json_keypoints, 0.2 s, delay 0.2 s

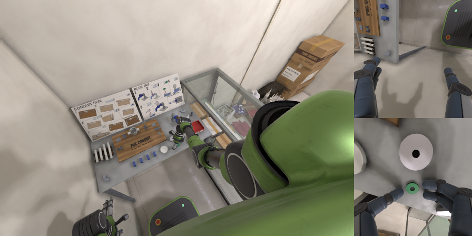R 497 -270 2, -1 -1 -100, 48 -88 0, 34, tips 0 -26 130, 12 25 131, -12 25 131. L 243 220 194, 43 0 -90, -90 0 -43, 126, tips 0 75 145, 12 -74 147, -12 -74 147. Camera 97 -36 983, 52 -29 -80, -48 -88 0
{"right": {"points": [497.8, -268.9, 121.6, 484.3, -245.9, 1.5, 510.1, -293.2, 1.6], "thumb": [0.0, -25.8, 129.7], "index": [11.5, 24.9, 131.1], "middle": [-11.5, 25.3, 131.1]}, "left": {"points": [191.0, 220.2, 302.1, 177.0, 220.6, 162.3, 308.8, 220.4, 225.5], "thumb": [0.0, 75.2, 145.4], "index": [11.5, -74.1, 146.5], "middle": [-11.5, -74.1, 146.5]}}

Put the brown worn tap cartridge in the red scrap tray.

{"right": {"points": [497.8, -269.1, 161.5, 484.3, -245.9, 41.5, 510.3, -293.7, 41.6], "thumb": [0.0, -26.5, 129.7], "index": [11.5, 25.2, 131.1], "middle": [-11.5, 25.7, 131.1]}, "left": {"points": [190.9, 220.1, 302.0, 177.0, 220.6, 162.2, 308.7, 220.4, 225.5]}}
